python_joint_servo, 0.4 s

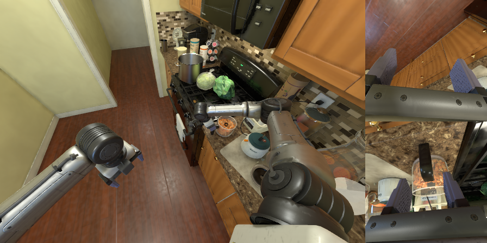R joints 20 76 -40 104 58 -101 -29, 344 -568 1031, -31 -40 -86, 80 -60 -1, 56. L joints 90 8 -84 98 91 -96 91, 443 -70 1232, 0 0 -100, 0 -100 0, 94. Torso joints 512. Base. Head -54 50. Camera 205 -62 1657, 37 -52 -77, -81 -58 0
right.servo_j([0.347, 1.334, -0.701, 1.810, 1.009, -1.762, -0.512])
right.gripper.move(0.056)
left.servo_j([1.566, 0.135, -1.470, 1.715, 1.581, -1.671, 1.582])
left.gripper.move(0.094)
torso.move(0.512)
base.move(0.000, 0.000, 0.000)
head.move(-0.950, 0.878)

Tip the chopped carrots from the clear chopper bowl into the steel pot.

right.servo_j([0.336, 1.336, -0.704, 1.804, 1.005, -1.744, -0.511])
